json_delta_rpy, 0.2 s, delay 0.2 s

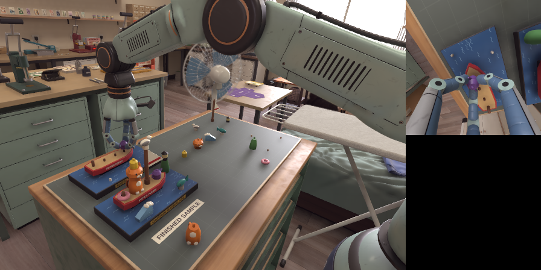R 684 32 86, 2 0 -100, -64 77 -1, 16, tips 0 -16 146, 13 8 146, -14 8 146. Base. Camera 136 399 433, 52 -73 -44, -80 -60 6

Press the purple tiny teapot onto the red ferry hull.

{"arm": {"position": {"x": 0.0, "y": -0.9, "z": -4.4}, "grip": 0.10}}
